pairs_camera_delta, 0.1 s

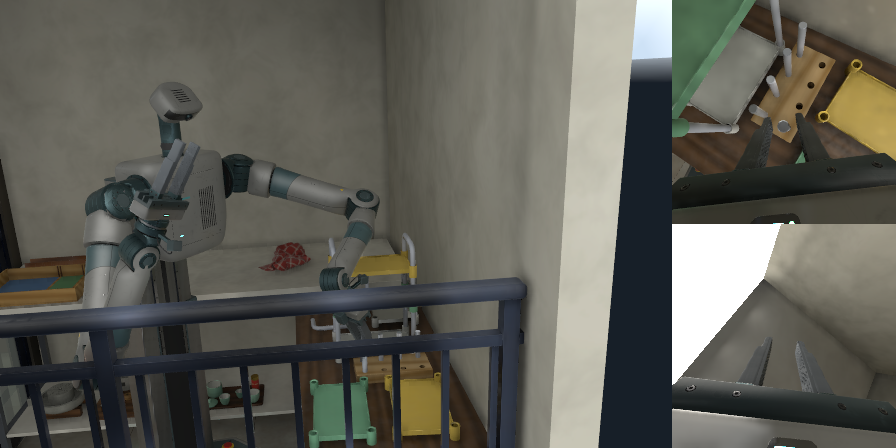R -319 -163 1250, 45 -88 -18, 37 0 93, 40. L 88 361 1800, 36 78 52, 66 17 -73, 40. Base. Camera 972, -5 -96 -27

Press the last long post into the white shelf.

R: position x=+0 y=+0 z=+0 rotation rx=-0.1 ry=+0.0 rz=-0.1 | L: position x=+4 y=+9 z=+6 rotation rx=-0.1 ry=+0.1 rz=+0.0 | base forward=+0 left=+0 turn_left=+0.0
